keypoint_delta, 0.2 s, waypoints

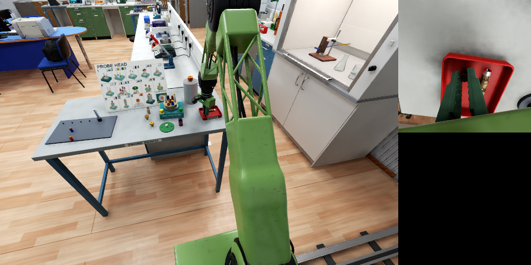R 42 661 863, 0 100 0, -63 0 78, 12. Base. Camera 679, 0 69 73, 100 0 0

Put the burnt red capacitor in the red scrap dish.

R500500500506500492494500508 B500500500
